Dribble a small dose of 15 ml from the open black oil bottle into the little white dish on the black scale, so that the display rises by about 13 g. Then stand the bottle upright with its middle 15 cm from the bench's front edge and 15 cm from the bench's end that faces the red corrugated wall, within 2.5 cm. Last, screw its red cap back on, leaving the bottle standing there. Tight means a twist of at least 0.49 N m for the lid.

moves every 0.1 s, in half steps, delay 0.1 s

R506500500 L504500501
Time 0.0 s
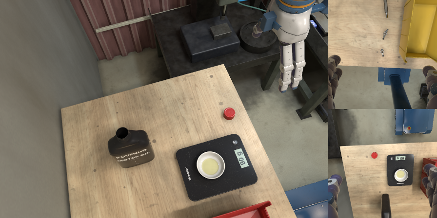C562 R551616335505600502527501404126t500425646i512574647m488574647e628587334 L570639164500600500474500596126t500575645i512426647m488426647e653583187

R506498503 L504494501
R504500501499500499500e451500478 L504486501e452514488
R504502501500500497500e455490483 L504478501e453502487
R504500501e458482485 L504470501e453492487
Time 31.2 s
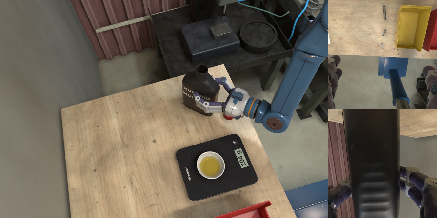C562 R518680353415516550450501414049t500459645i512526646m488526646e591595350 L570596164501600500474500596126t500575645i512426647m488426647e653540187

hold
R506494506
hold
R506496506499500499500t500529493i500477492m500477492
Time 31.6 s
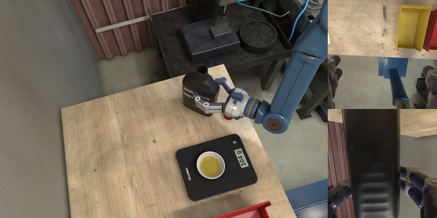C562 R518680353415515550450500414049t500459645i512526646m488526646e591595349 L569596164501600500474500596126t500575645i512426647m488426647e653540187

Rt500512499i500490498m500490498
Rt500499500i500501500m500501500
R507496507t500497500i500503500m500503500
Rt500496500i500504500m500504500
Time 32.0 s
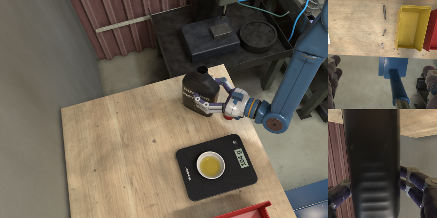C562 R518680353415516550450500413053t500457645i512528647m488527647e591594349 L570596164501600500474500596126t500575645i512426647m488426647e653540187

Rt500487500i500520499m500521499
Rt500488500i500523499m500523499
Rt500495500i500517499m500518499
Rt500504500i500505500m500505500
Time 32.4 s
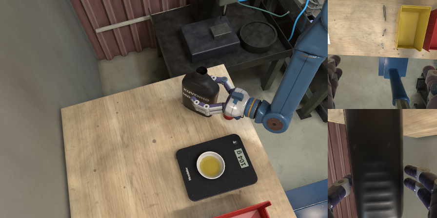C562 R518680353415516550450500414084t500446645i512546647m488547646e591594349 L570596164501600500474500596126t500575645i512426647m488426647e653540187

Rt500506500i500499500m500499500
Rm500497500
Rm500498500
Ri500499500
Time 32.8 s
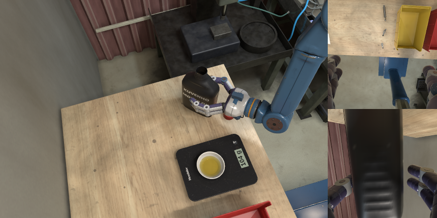C562 R518680353415516550450500414080t500451645i512548646m488548646e591594349 L570596164501600500474500596126t500575645i512426647m488426647e653540187

R514496503501500499500
R524496499
R538494490500500497500
R552488482
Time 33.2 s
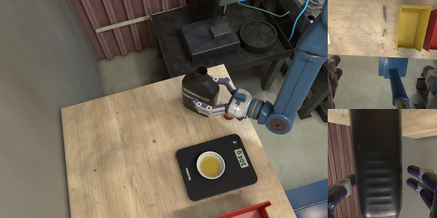C562 R521680352415516550450501414079t500452645i512548646m488547646e591594350 L570596164501600500474500596126t500575645i512426647m488426647e653540187

R561482476
R564478474501500499500
R557474472500498497500
R548472472497496497500
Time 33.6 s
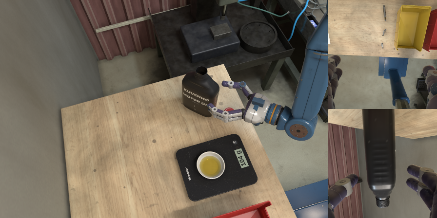C562 R532676345415518549450501414079t500452645i512548646m488547646e594593353 L570596164501600500474500596126t500575645i512426647m488426647e653540187

R524480471494490494500
R505496465492484491500
R488510459487478487500
R478520457485476484500
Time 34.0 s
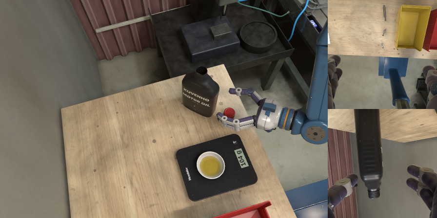C562 R535675336412525541457498410079t500452645i512547646m488547646e597591355 L570596164501600500474500596126t500575645i512426647m488426647e653540187

R473524459483474483500
R472524460483472483500
R472522463483474483500
R471522467482474481500
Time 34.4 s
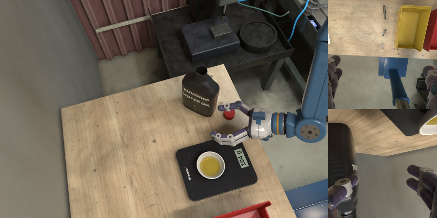C562 R528681325410539521474491404079t500452645i512547646m488547646e597588355 L570596164501600500474500596126t500575645i512426647m488426647e653540187

R469520469483474480500
R469518471485472481500
R472514477485472481500
R476512481486474480500
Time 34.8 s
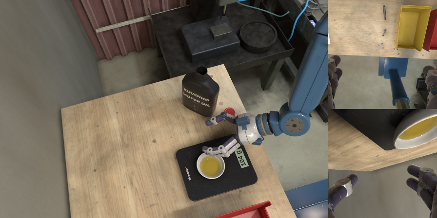C562 R521686316415552499491482402079t500452645i512547646m488547646e598587355 L570596164500600500474500596126t500575645i512426647m488426647e653540187

R482508487486474480500
R487504490487474479500
R496498496493476476500
R506492500500476475500
